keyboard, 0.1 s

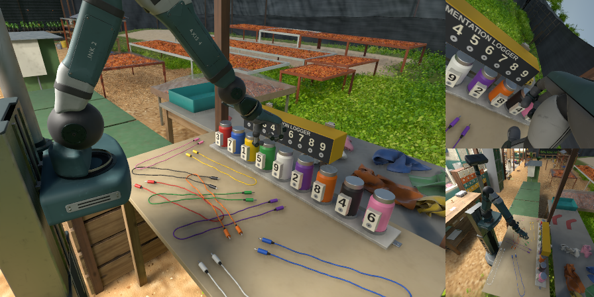R 149 381 770, 12 99 4, 93 -12 34, 22, tips 16 21 106, 17 72 107, 6 44 75. Base. Camera 1540, 0 46 89, 100 0 0

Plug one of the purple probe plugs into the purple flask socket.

B 13 0 0.6
